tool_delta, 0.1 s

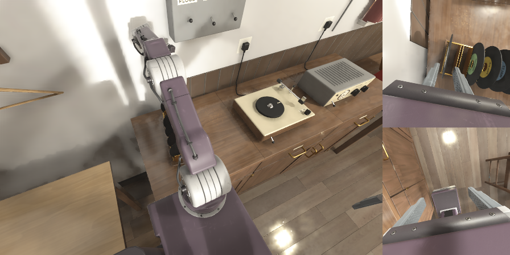R 531 561 54, 0 100 0, 41 0 -91, 110. L -109 559 624, 22 97 7, 27 1 -96, 36. Camera 779, 0 82 58, 100 0 0

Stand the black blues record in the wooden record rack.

R500500500500500500500 L501500469500500500500
